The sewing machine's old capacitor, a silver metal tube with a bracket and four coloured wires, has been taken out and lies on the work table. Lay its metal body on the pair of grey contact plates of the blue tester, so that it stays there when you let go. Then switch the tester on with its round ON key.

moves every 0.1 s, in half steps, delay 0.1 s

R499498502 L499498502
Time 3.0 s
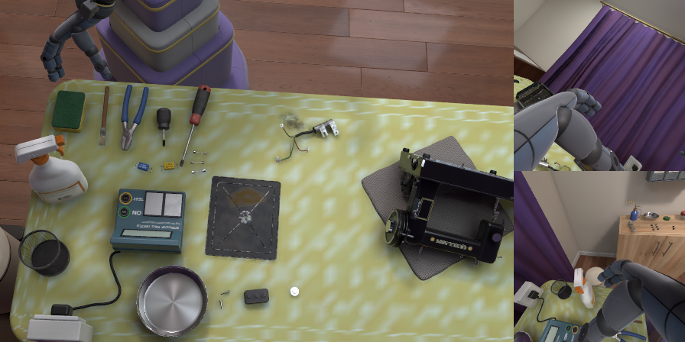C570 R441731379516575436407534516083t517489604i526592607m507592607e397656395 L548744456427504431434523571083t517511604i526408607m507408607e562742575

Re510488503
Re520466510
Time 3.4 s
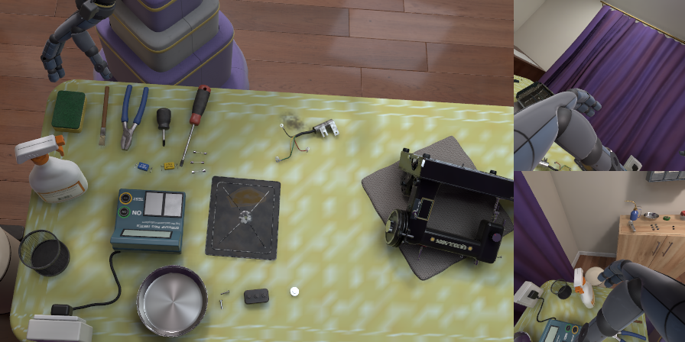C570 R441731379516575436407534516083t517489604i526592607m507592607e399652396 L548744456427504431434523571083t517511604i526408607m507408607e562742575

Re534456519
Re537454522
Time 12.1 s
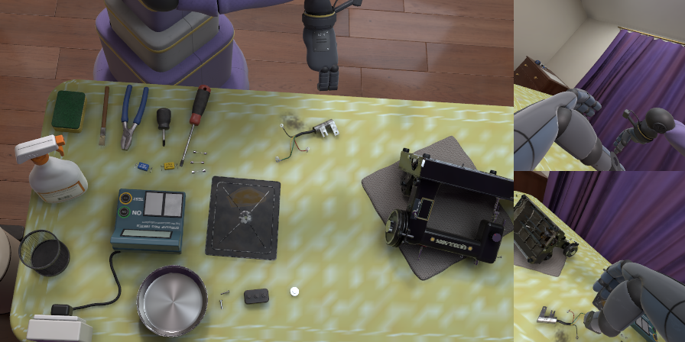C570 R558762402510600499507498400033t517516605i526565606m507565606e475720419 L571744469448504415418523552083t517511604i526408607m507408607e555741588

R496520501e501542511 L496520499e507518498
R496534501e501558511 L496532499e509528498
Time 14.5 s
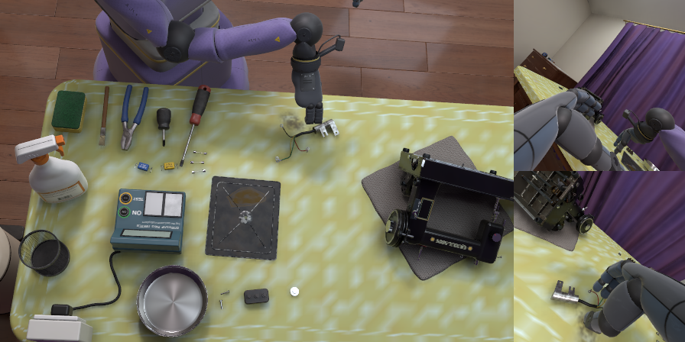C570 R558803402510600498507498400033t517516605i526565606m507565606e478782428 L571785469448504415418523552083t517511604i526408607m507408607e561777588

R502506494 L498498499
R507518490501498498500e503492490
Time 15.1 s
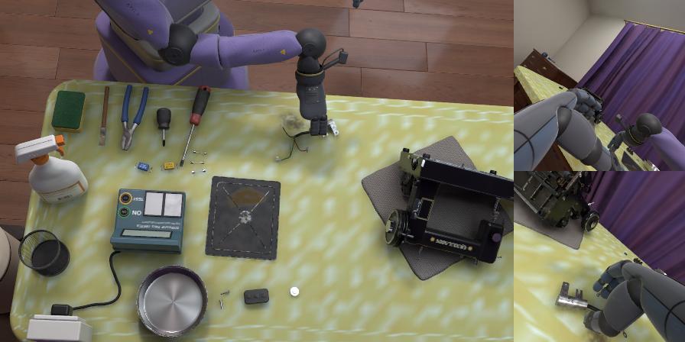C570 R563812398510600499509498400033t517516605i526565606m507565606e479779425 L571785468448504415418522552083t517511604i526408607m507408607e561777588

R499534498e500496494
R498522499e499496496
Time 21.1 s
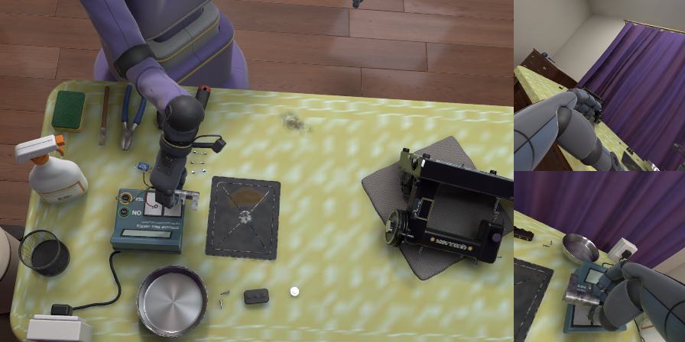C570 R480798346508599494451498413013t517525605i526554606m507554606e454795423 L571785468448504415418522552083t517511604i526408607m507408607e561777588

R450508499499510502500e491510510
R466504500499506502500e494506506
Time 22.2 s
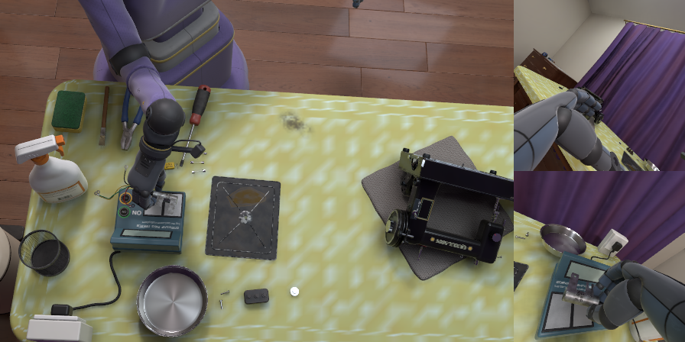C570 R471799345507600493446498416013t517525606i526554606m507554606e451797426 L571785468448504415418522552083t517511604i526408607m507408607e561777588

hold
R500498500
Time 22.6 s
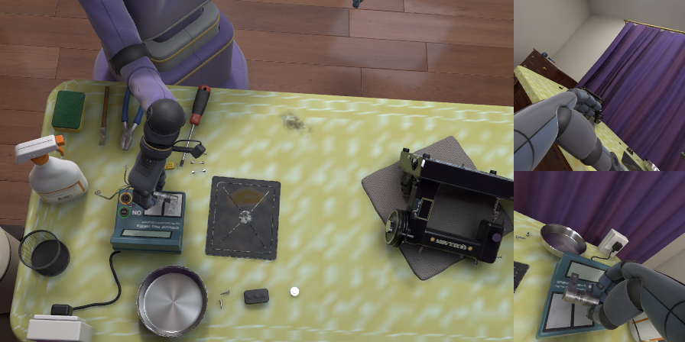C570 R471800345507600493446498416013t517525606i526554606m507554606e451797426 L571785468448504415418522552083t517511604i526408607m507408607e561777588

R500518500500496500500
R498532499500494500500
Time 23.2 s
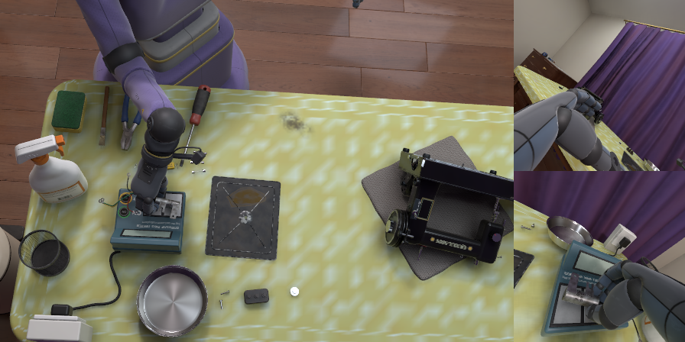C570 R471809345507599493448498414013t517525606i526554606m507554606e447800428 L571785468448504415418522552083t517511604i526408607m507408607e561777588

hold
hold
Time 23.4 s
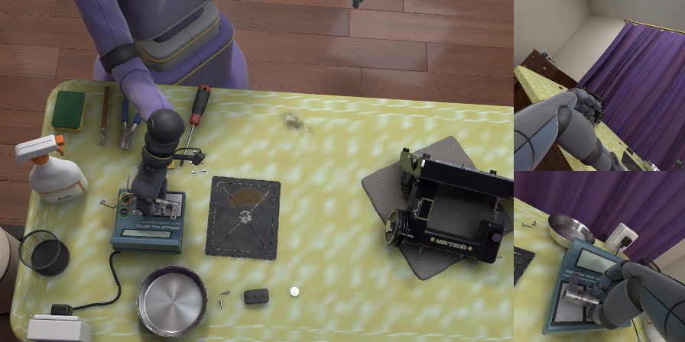C570 R472811345507599493449498414013t517525606i526554606m507554606e445800428 L571785468448504415418522552083t517511604i526408607m507408607e561777588

hold
Rt501507498i500496499
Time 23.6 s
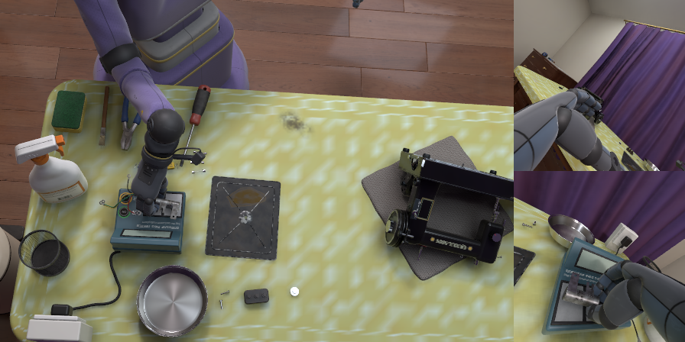C570 R472811345507599493449498414013t517525606i526554606m507554606e445800428 L571785468448504415418522552083t517511604i526408607m507408607e561777588

Rt500503499i500498500m500499500
Rt500499500i500501500m500501500
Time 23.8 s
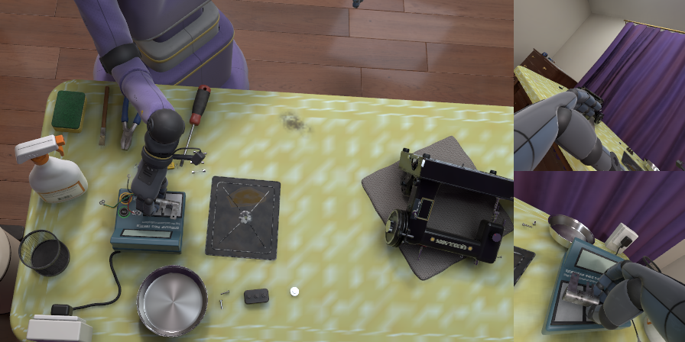C570 R471811345507599493449498414014t517525606i526554606m507554606e445800428 L571785468448504415418522552083t517511604i526408607m507408607e561777588

Rt500498500i500502500m500502500
hold
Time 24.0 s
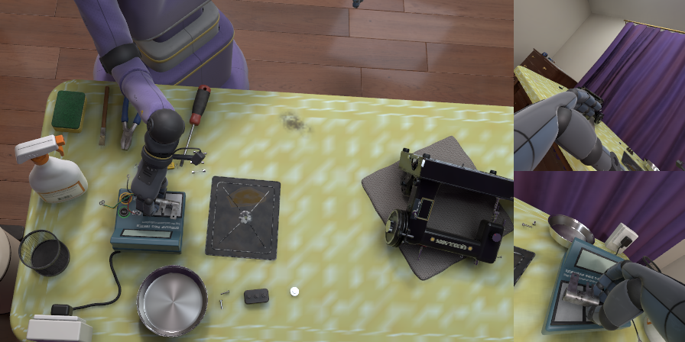C570 R471811345507599493449498414016t517524606i526555607m507555607e445800428 L571785468448504415418522552083t517511604i526408607m507408607e561777588

hold
hold
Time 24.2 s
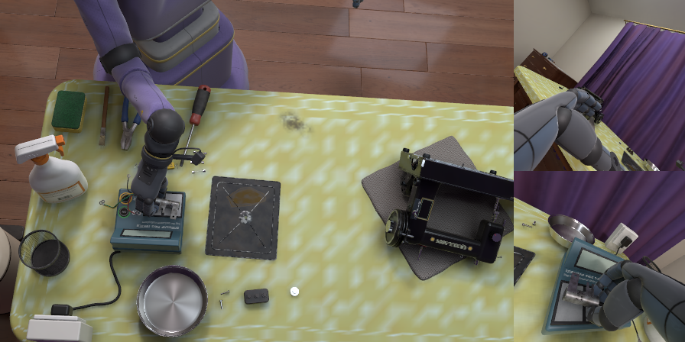C570 R471811345507599493449498414018t517523606i526556606m507556606e445800428 L571785468448504415418522552083t517511604i526408607m507408607e561777588

hold
Rt500494500i500507500m500506500
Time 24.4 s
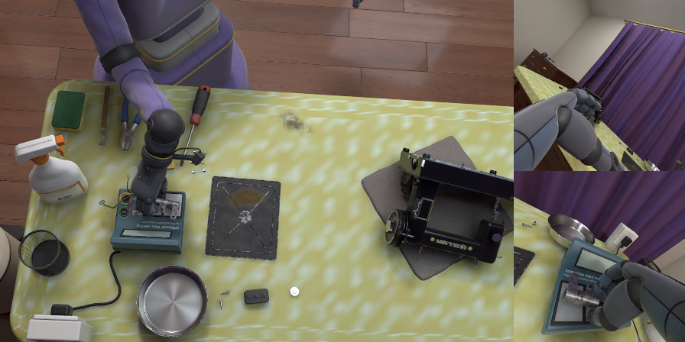C570 R471811345507599493449498414018t517523606i526556606m507556606e445800428 L571785468448504415418522552083t517511604i526408607m507408607e561777588

hold
hold
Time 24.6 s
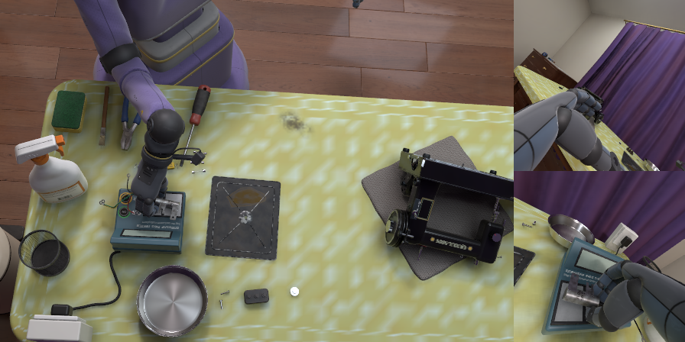C570 R471811345507599493449498414023t517521606i526559607m507559607e445800428 L571785468448504415418522552083t517511604i526408607m507408607e561777588

Ri500502500m500502500
hold
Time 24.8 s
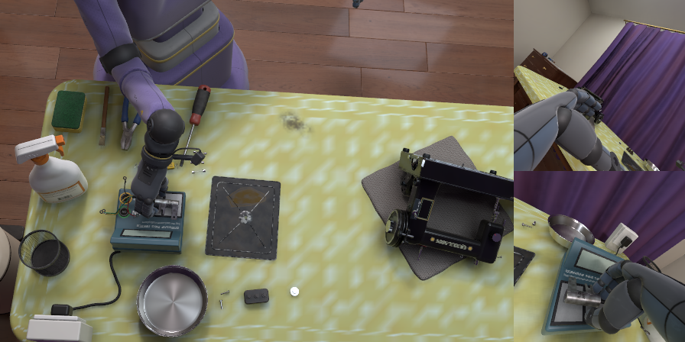C570 R471811345507599493449498414027t517519606i526562607m507562607e445800428 L571785468448504415418522552083t517511604i526408607m507408607e561777588

Rt500497500
hold
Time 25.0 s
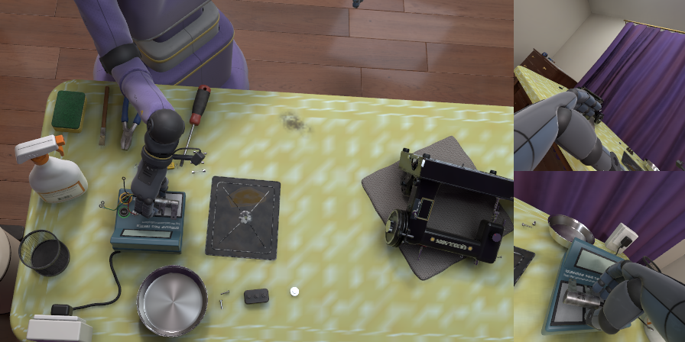C570 R471811345507599493449498414028t517519606i526563607m507563607e445800428 L571785468448504415418522552083t517511604i526408607m507408607e561777588

Rt499496500
R499500502
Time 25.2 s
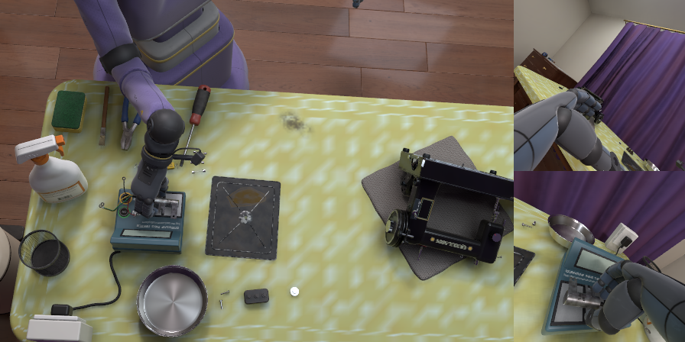C570 R471811345507599493449498414028t517519605i526563607m507563607e445800428 L571785468448504415418522552083t517511604i526408607m507408607e561777588

hold
hold
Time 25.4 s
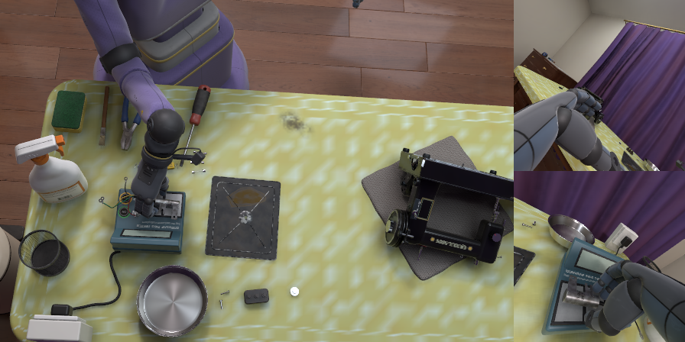C570 R472811345507599493449498414030t517517605i526563607m507563607e445800428 L571785469448504415418522552083t517511604i526408607m507408607e561777588

hold
hold
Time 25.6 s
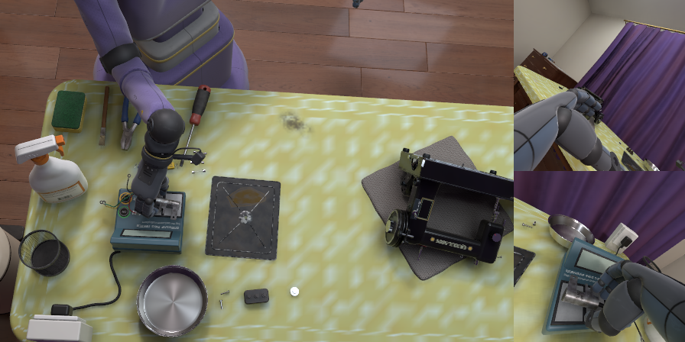C570 R472811345507599493449498414030t517517605i526563607m507563607e445800428 L571785469448504415418522552083t517511604i526408607m507408607e561777588

hold
hold
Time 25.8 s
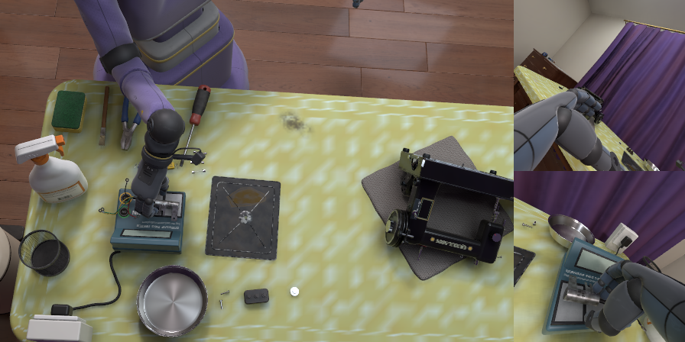C570 R472811345507599493449498414030t517517605i526563607m507563607e445800428 L571785468448504415418522552083t517511604i526408607m507408607e561777588

hold
hold
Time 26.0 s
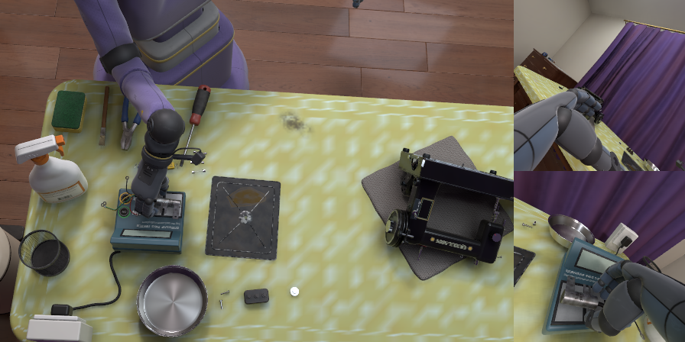C570 R472811345507599493449498414030t517517605i526563607m507563607e445800428 L571785468448504415418522552083t517511604i526408607m507408607e561777588

hold
hold
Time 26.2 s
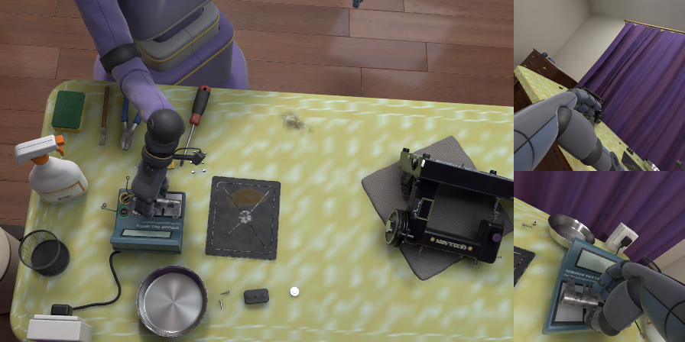C570 R472811345507599493449498414030t517517605i526563607m507563607e445800428 L571785468448504415418522552083t517511604i526408607m507408607e561777588

hold
R498488501t500499501
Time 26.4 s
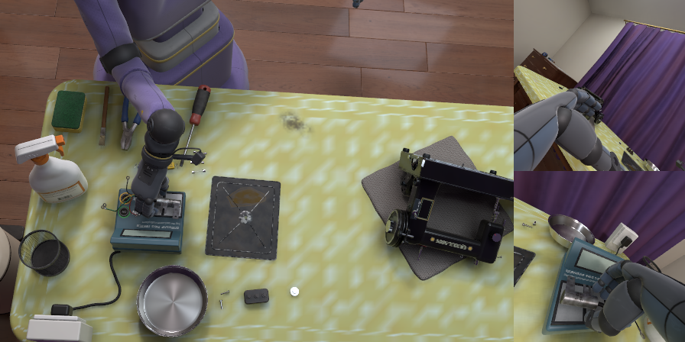C570 R472811345507599493449498414030t517517605i526563607m507563607e445800428 L571785468448504415418522552083t517511604i526408607m507408607e561777588

R498472501
R498450499498500501500t500501500
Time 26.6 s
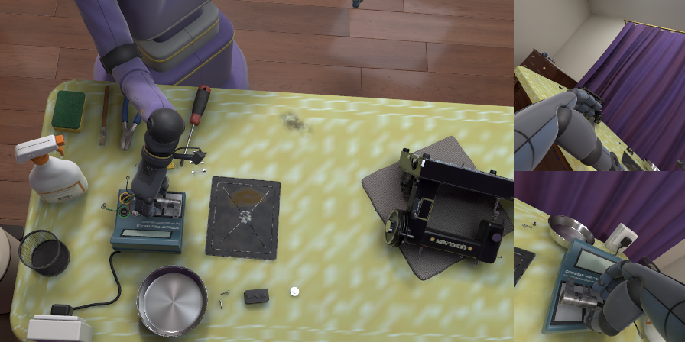C570 R471809345507600493449498414031t516516606i526563607m507563607e445800428 L571785468448504415418522552083t517511604i526408607m507408607e561777588

R494440498495500503500
R485450493486496506500
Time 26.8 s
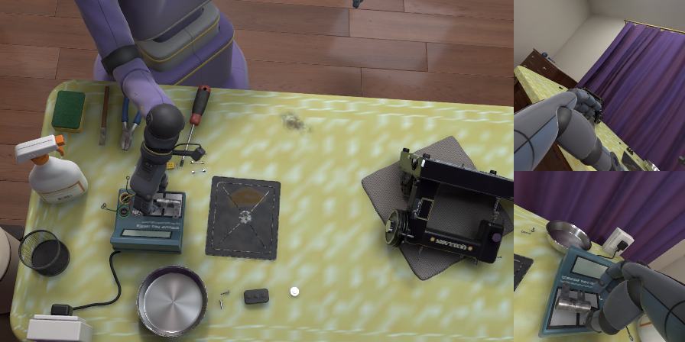C570 R471803345507599492449496414031t516516606i526563607m507563607e446799426 L571785468448504415418522552083t517511604i526408607m507408607e561777588

R478470491478490512500
R473486492472488517500e441514503
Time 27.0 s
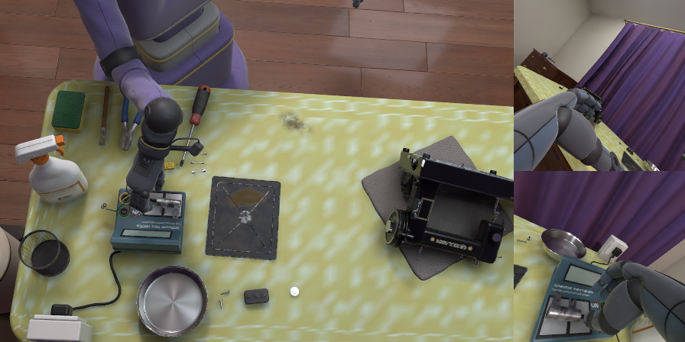C570 R469799344504599485451489413030t517517606i526563607m507563607e445799425 L571785468448504415418522552083t517511604i526408607m507408607e561777588

R472496489470490516500e423512500
R472502489470488516500e429510508
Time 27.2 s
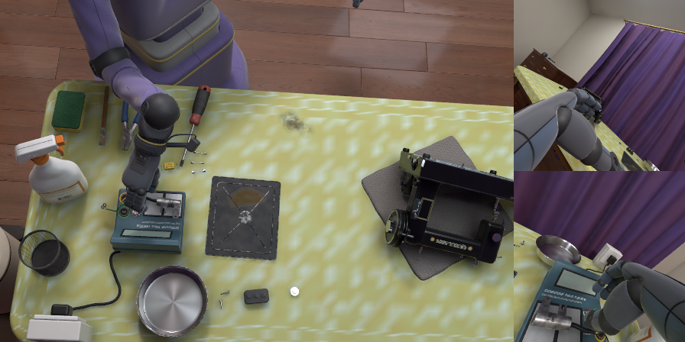C570 R466798342498597475456476413030t517517606i526563607m507563607e439801426 L571785469448504415418522552083t517511604i526408607m507408607e561777588

R474504490472488517500
R474504490473488515500e455512526
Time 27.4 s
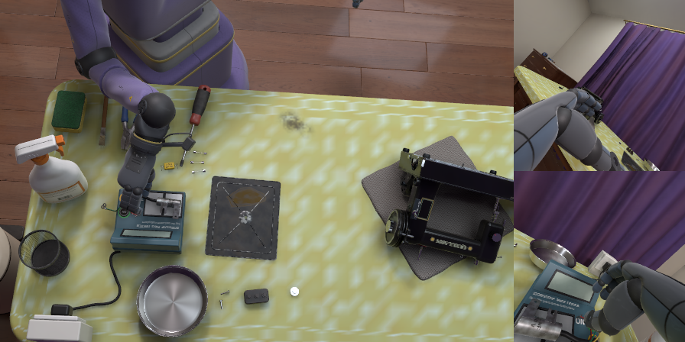C570 R463798341493593464462464415030t517517606i526563607m507563607e431802426 L571785468448504415418522552083t517511604i526408607m507408607e561777588

R474504490471488514500
R471502491470490516500
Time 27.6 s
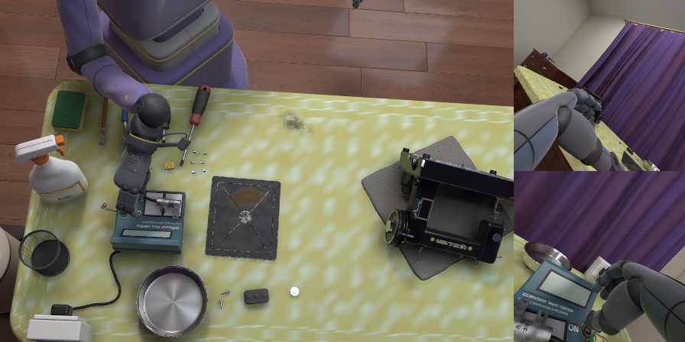C570 R461799339490588454467453418030t517517606i526563607m507563607e426803429 L571785468448504415418522552083t517511604i526408607m507408607e561777588

R473502492470490516500
R478504491475490513500
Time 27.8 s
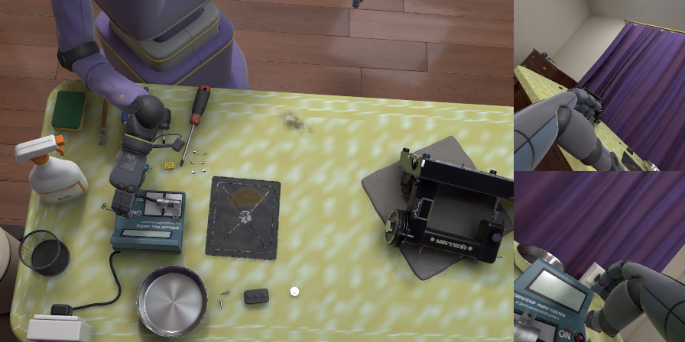C570 R457799338486581444474442423030t517517606i526563607m507563607e420804432 L571785468448504415418522552083t517511604i526408607m507408607e561777588

R481502492480490511500
R485500495485494508500
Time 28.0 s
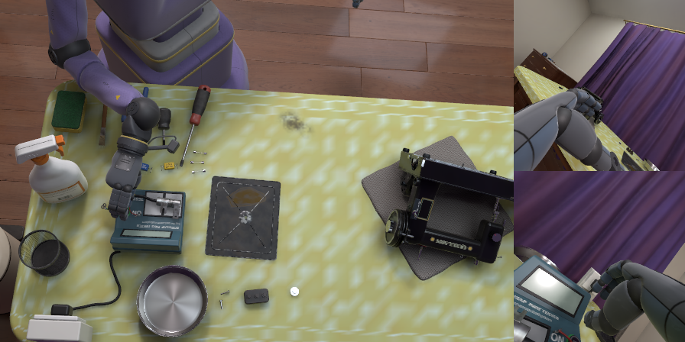C570 R455799337485576436479435427030t517517606i526563607m507563607e414804434 L571785468448504415418522552083t517511604i526408607m507408607e561777588

R490500499490496505500
R494500500
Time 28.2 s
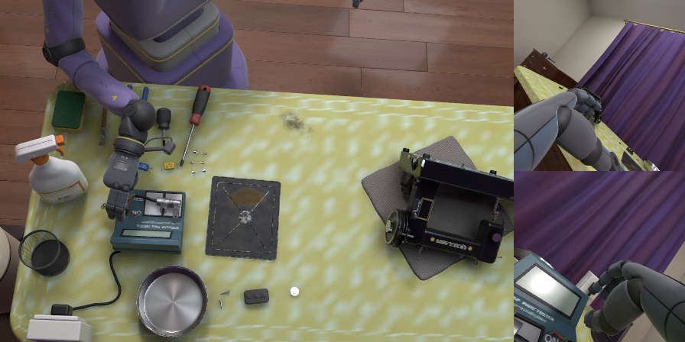C570 R454800336484572432483430430030t517517606i526563607m507563607e411803434 L571785468448504415418522552083t517511604i526408607m507408607e561777588

hold
hold
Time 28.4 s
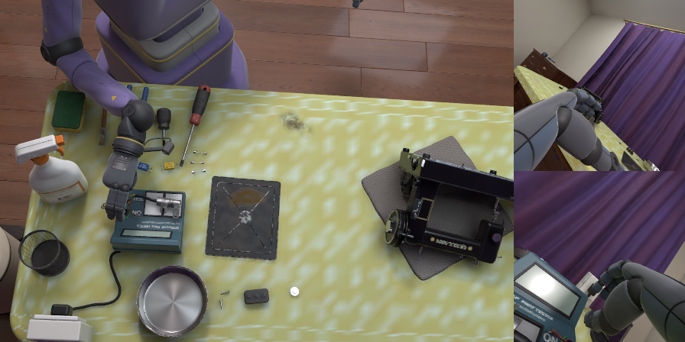C570 R454800336484571431484429431030t517517606i526563607m507563607e410803435 L571785468448504415418522552083t517511604i526408607m507408607e561777588

hold
Rt507503500i500504501m500504501
Rt529517497i500516502m500516502
Rt543535485i500545495m500545495
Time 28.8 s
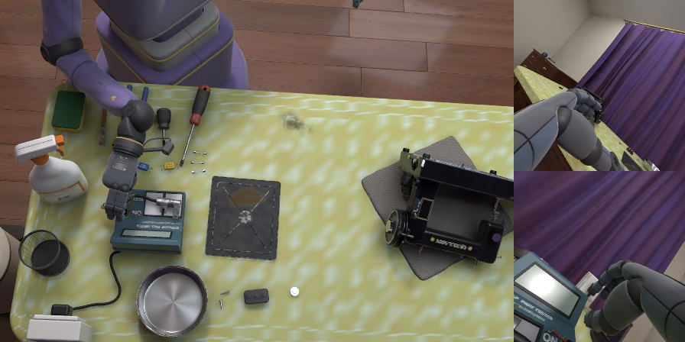C570 R453800336484571431483430431030t518517606i526563607m507563607e410803435 L571785468448504415418522552083t517511604i526408607m507408607e561777588

Rt538550471i500559481m500559481
Rt513555462i500550477m500550477
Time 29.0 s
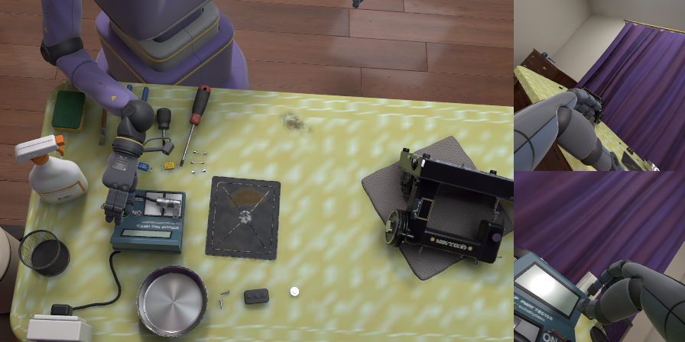C570 R453800336484571431483430431034t542530604i526579609m507579609e410803435 L571785468448504415418522552083t517511604i526408607m507408607e561777588

Rt491544468
Rt487525481
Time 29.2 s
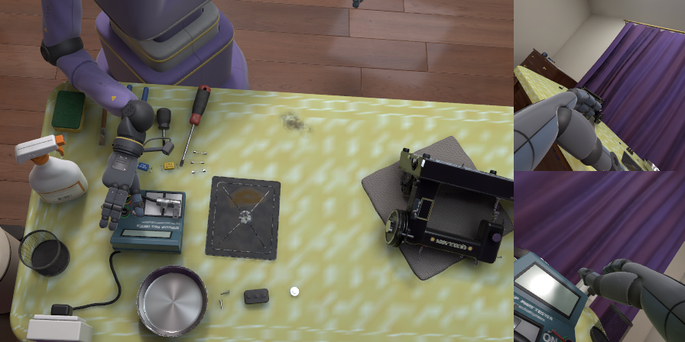C570 R454800336484571431483430431041t565563582i526619595m507619595e410803435 L571785468448504415418522552083t517511604i526408607m507408607e561777588

Rt492510492i500499501m500499501
Rt495502499i500480517m500480517
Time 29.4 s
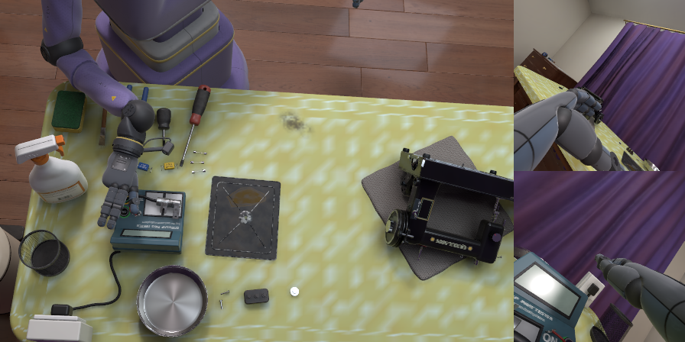C570 R454800336484571431483430431028t555585565i526628587m507628587e410803435 L571785468448504415418522552083t517511604i526408607m507408607e561777588

Rt495499502i500445526m500445526
Rt491498503i500425519m500425519
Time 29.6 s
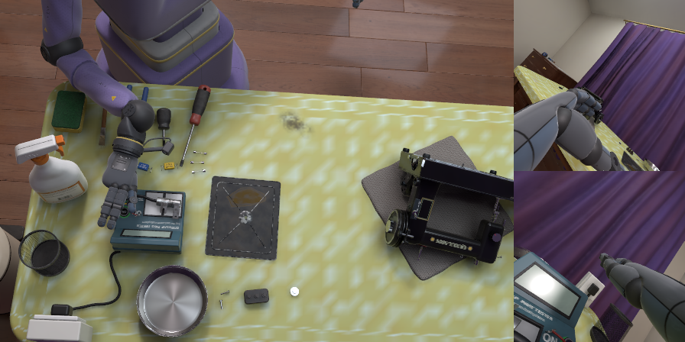C570 R454800336484571431483430431021t553588563i526624591m507624591e410803435 L571785468448504415418522552083t517511604i526408607m507408607e561777588

Rt496497503i500437507m500437507
Rt497498501i500464497m500464497
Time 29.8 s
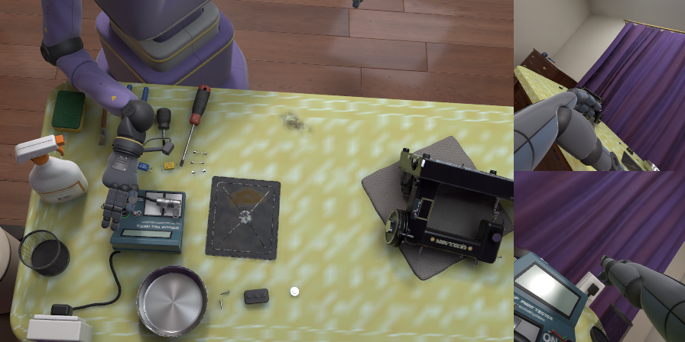C570 R454800336484571431483430431000t548587565i526583612m507583612e410803435 L571785468448504415418522552083t517511604i526408607m507408607e561777588

Ri500486496m500486496
Rt499499500i500490496m500490496
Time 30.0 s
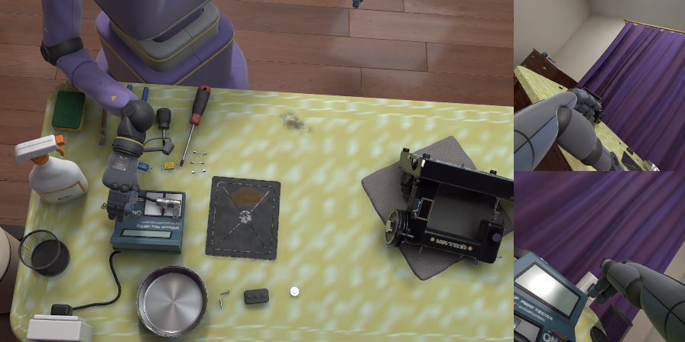C570 R454800336484571431483430431000t545585567i526551611m507551611e410803435 L571785468448504415418522552083t517511604i526408607m507408607e561777588

hold
R500498500499500502500
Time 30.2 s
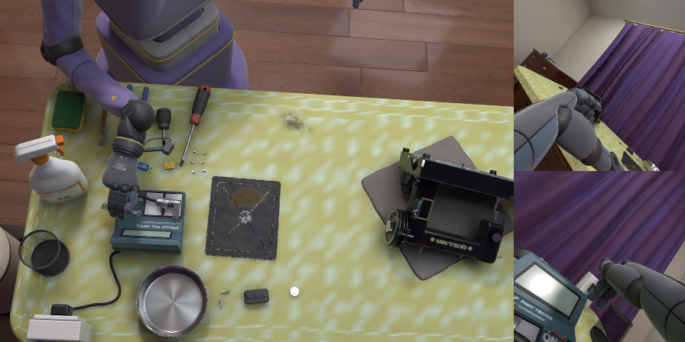C570 R454800336484571431483430431000t545585566i526546609m507546609e410803435 L571785468448504415418522552083t517511604i526408607m507408607e561777588

R498500501501498504500
R497502503502494509500
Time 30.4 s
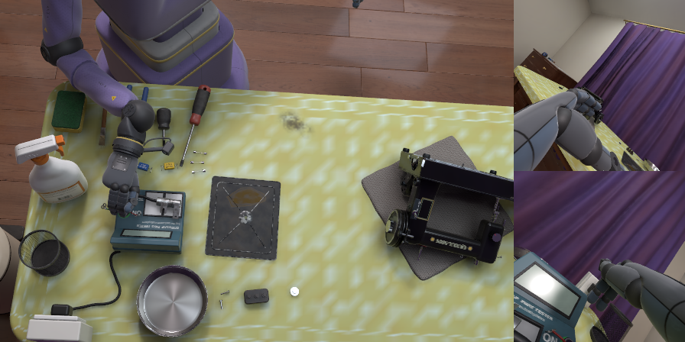C570 R454800336484571431484429431000t544584566i526541607m507541607e410803435 L571785468448504415418522552083t517511604i526408607m507408607e561777588

R496506505504492514500
R498508506507488519500
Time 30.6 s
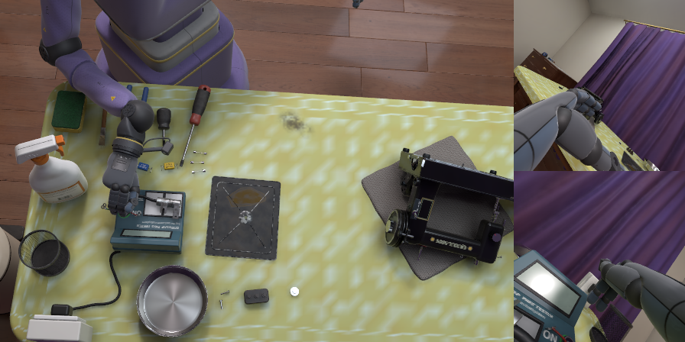C570 R453800336483571431487429430000t544584566i526541607m507541607e409803435 L571785468448504415418522552083t517511604i526408607m507408607e561777588

R498510506508484523500
R498512508507484525500
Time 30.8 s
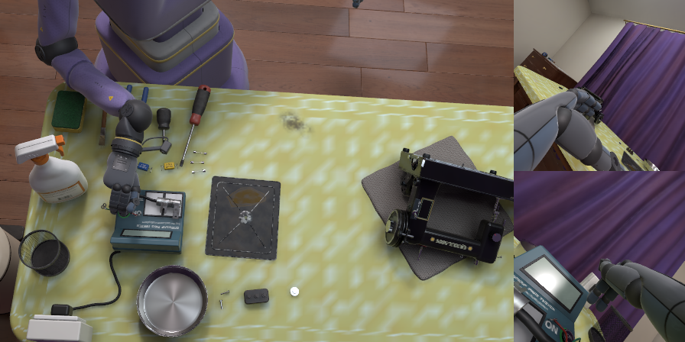C570 R453802337481571432495431428000t544584566i526541607m507541607e406802434 L571785468448504415418522552083t517511604i526408607m507408607e561777588

R498514508509484526500
R498512508509484526500
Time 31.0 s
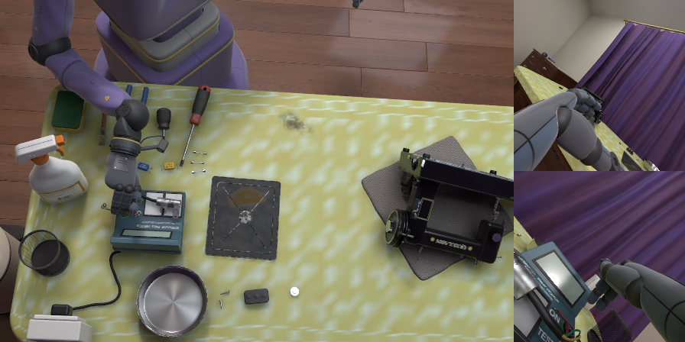C570 R453803337478571433507432427000t544584566i526541607m507541607e403801434 L571785468448504415418522552083t517511604i526408607m507408607e561777588

R498512508509482526500e465480483
R498512508508484523500e468480482
